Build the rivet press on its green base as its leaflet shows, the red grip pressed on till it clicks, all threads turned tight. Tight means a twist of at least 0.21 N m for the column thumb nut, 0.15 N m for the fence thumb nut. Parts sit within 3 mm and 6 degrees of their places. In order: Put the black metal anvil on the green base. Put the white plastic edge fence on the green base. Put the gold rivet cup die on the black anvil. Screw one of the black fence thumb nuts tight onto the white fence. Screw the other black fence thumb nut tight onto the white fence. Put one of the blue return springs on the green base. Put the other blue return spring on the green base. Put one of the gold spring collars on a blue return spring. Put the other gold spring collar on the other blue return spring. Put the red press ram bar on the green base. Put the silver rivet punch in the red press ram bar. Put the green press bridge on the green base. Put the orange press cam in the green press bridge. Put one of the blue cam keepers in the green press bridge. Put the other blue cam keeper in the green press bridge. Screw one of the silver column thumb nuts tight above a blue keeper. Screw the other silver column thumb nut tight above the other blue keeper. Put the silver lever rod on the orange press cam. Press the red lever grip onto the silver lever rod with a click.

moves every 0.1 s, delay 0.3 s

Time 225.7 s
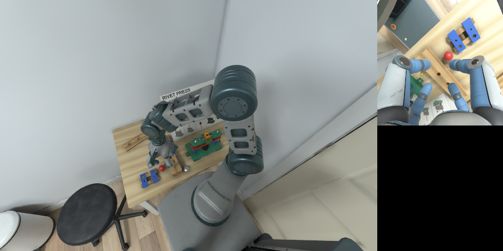C552 R465664328500600500465500594058t500461657i538500658m500538657r461500657e520554318 E472552

R465522480500534501500
R468528481500529501500
R472532483500522501500
R482530490500513501500
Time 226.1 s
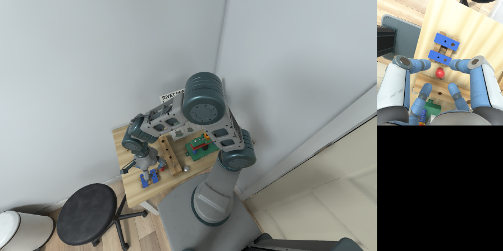C552 R451670320501600500509500600058t500461657i538500658m500538657r461500657e504559318 E472552

R493523496
R499512500500501501500
R500504500
hold
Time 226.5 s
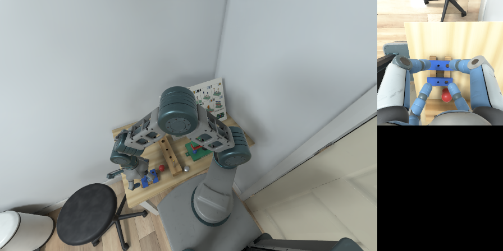C552 R441683314501600500535500594058t500461657i538500658m500538657r461500657e492567316 E472552

hold
hold
R501506501
R501512501
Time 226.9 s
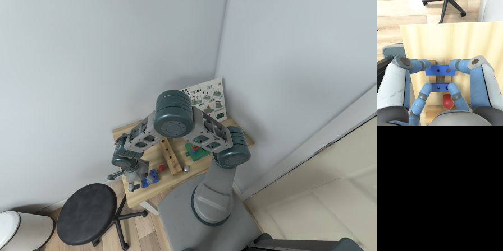C552 R441685314500600500536500593058t500461657i538500658m500538657r461500657e491568316 E472552

R501514501
R500512500
R500507500
hold
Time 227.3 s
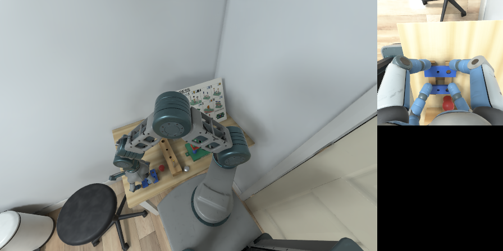C552 R441689314500600500535500594058t500461657i538500658m500538657r461500657e489570316 E472552

hold
Rt500505500i495500500m500496500r504500500
hold
Rt500505500i495500500m500496500r504500500
Rt500505500i495500500m500496500r504500500
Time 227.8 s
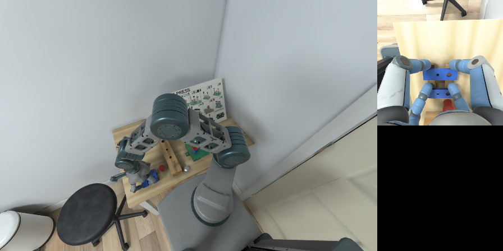C552 R441690314500600500535500594056t500463657i537500658m500537657r462500657e488570316 E472552

Rt500505500i495500500m500496500r504500500
Rt500505500i495500500m500496500r504500500
Rt500505500i495500500m500496500r504500500
Rt500505500i495500500m500496500r504500500
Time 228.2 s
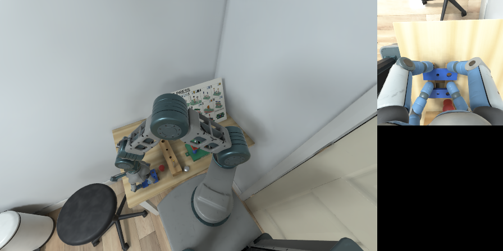C552 R441690314500600500535500594044t500470657i531500658m500532657r467500657e488570316 E472552

Rt500505500i495500500m500496500r504500500
Rt500505500i500500499m500496501r504500501
Rt500505500i501500500m500496501r504500501
Rt500506500m500495500r505500500
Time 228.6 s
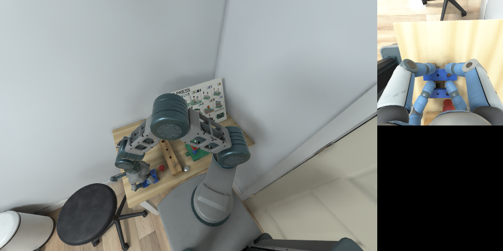C552 R441690314500600500535500594033t500476658i526500658m500528657r472500657e488570316 E472552

Rt500501499m500493499r506500499
Rm500492499r507500499
Rt500506498i496500499m500494498r506500498
Rt500512496i487500495m500488494r513500494
Rt500518493i480500491m500481490r521500490
